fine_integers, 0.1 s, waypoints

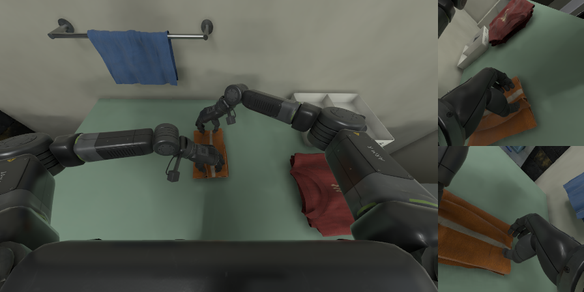R 508 49 54, 1 3 -100, 4 100 3, 37, tips 14 21 124, 21 73 125, 4 73 125, -13 73 122, -28 75 109. L 318 35 51, 0 -4 -100, -9 99 -4, 36, tips 15 -22 124, 21 -72 126, 4 -73 125, -13 -73 122, -28 -75 109. Base. Head 0 54. Camera 83 1 575, 55 0 -84, 0 -100 0
50816,4856,5375,694,31315,476,3682,1448,2095,12442,2070,7266,12503,361,7288,12528,-1263,7318,12188,-2796,7548,10933,31798,3453,5124,1467,-31369,631,3554,1493,-2172,12433,2109,-7198,12576,426,-7254,12542,-1289,-7295,12154,-2758,-7471,10942,0,0,0,4,9509

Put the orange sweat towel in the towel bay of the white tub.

50735,4597,6182,690,31376,705,3737,1460,2038,12444,2066,7289,12501,364,7321,12525,-1260,7350,12184,-2792,7590,10931,31777,2554,5833,1476,-31375,752,3634,1504,-2092,12435,2106,-7254,12583,429,-7311,12542,-1286,-7350,12151,-2753,-7523,10940,7,-50,-2,-150,9397
